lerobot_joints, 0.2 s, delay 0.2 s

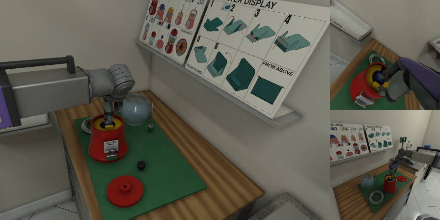R joints 20 89 133 36 -80 -76, 679 -109 199, -2 0 -100, 60 80 -1, 18, tips 14 31 122, 23 63 123, 6 63 122, -9 30 74, -18 31 65. Torso joints 706. Base. Camera 203 -587 646, 76 40 -51, 53 -84 12
{"j1.pos": 19.8, "j2.pos": 89.5, "j3.pos": 133.2, "j4.pos": 35.6, "j5.pos": -80.3, "j6.pos": -76.1, "grip.pos": 19, "thumb_x.pos": 14.5, "thumb_y.pos": 30.6, "thumb_z.pos": 122.0, "index_x.pos": 23.2, "index_y.pos": 62.8, "index_z.pos": 122.9, "middle_x.pos": 6.3, "middle_y.pos": 63.4, "middle_z.pos": 122.4, "ring_x.pos": -8.6, "ring_y.pos": 30.2, "ring_z.pos": 74.4, "little_x.pos": -17.5, "little_y.pos": 30.7, "little_z.pos": 65.5, "t1.pos": 706.1, "forward.pos": 0.0, "left.pos": 0.0, "turn_left.pos": 0.0}

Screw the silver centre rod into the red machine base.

{"j1.pos": 19.8, "j2.pos": 89.5, "j3.pos": 135.9, "j4.pos": 35.5, "j5.pos": -80.0, "j6.pos": -75.6, "grip.pos": 25, "thumb_x.pos": 14.5, "thumb_y.pos": 26.7, "thumb_z.pos": 121.9, "index_x.pos": 23.9, "index_y.pos": 67.9, "index_z.pos": 122.6, "middle_x.pos": 6.5, "middle_y.pos": 67.8, "middle_z.pos": 122.4, "ring_x.pos": -8.6, "ring_y.pos": 31.2, "ring_z.pos": 77.4, "little_x.pos": -18.1, "little_y.pos": 32.3, "little_z.pos": 70.9, "t1.pos": 706.1, "forward.pos": -0.1, "left.pos": -0.1, "turn_left.pos": 0.0}
